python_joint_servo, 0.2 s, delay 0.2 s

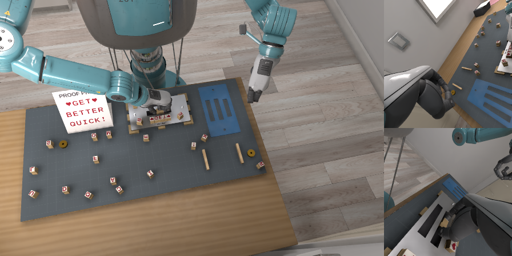R joints 91 24 -116 101 87 -27 -16, 401 4 39, 0 0 -100, 1 100 0, 12, tips 15 28 124, 15 64 125, 6 44 65. L joints 33 37 -7 121 49 -95 5, 482 270 184, 0 0 -100, -91 42 0, 0, tips 17 -42 106, 19 -54 107, 7 -44 68. Torso joints 294. Base. Camera 868 -30 876, -41 14 -90, 22 97 5
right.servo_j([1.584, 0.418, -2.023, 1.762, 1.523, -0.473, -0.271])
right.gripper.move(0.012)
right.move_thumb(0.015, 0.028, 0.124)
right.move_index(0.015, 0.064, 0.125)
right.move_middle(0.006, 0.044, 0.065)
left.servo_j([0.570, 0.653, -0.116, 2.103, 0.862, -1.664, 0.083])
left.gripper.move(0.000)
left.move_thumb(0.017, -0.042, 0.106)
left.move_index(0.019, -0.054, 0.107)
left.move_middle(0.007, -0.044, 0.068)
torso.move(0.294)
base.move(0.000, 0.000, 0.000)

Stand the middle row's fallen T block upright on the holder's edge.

right.servo_j([1.613, 0.422, -2.028, 1.783, 1.536, -0.476, -0.258])
right.gripper.move(0.000)
right.move_thumb(0.016, 0.041, 0.121)
right.move_index(0.017, 0.051, 0.121)
right.move_middle(0.006, 0.044, 0.062)
left.move_thumb(0.018, -0.043, 0.106)
left.move_index(0.019, -0.052, 0.106)
left.move_middle(0.006, -0.044, 0.067)
